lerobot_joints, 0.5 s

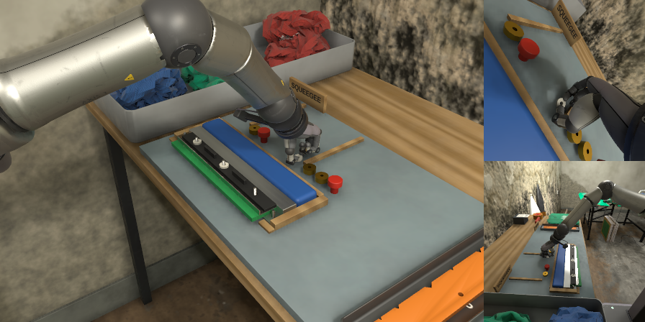R joints 114 19 22 80 -79 -10 44, 625 -130 17, 0 -1 -100, 97 26 0, 5, tips 14 26 90, 15 50 91, 6 37 59, -9 34 52. Torso joints 748. Base. Camera 85 -756 582, 44 69 -57, 83 -55 -3
{"j1.pos": 114.4, "j2.pos": 18.9, "j3.pos": 21.9, "j4.pos": 79.8, "j5.pos": -78.9, "j6.pos": -9.9, "j7.pos": 44.4, "grip.pos": 6, "thumb_x.pos": 14.3, "thumb_y.pos": 25.7, "thumb_z.pos": 89.8, "index_x.pos": 15.2, "index_y.pos": 49.8, "index_z.pos": 90.8, "middle_x.pos": 5.6, "middle_y.pos": 36.5, "middle_z.pos": 58.6, "ring_x.pos": -8.6, "ring_y.pos": 34.1, "ring_z.pos": 52.2, "t1.pos": 747.5, "forward.pos": 0.0, "left.pos": 0.0, "turn_left.pos": 0.0}

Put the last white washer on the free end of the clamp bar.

{"j1.pos": 116.0, "j2.pos": 20.3, "j3.pos": 23.4, "j4.pos": 80.9, "j5.pos": -77.7, "j6.pos": -11.9, "j7.pos": 42.2, "grip.pos": 0, "thumb_x.pos": 15.4, "thumb_y.pos": 32.3, "thumb_z.pos": 87.6, "index_x.pos": 16.5, "index_y.pos": 43.5, "index_z.pos": 88.9, "middle_x.pos": 5.7, "middle_y.pos": 36.6, "middle_z.pos": 54.3, "ring_x.pos": -8.6, "ring_y.pos": 34.6, "ring_z.pos": 49.3, "t1.pos": 747.5, "forward.pos": -0.1, "left.pos": 0.1, "turn_left.pos": 0.0}
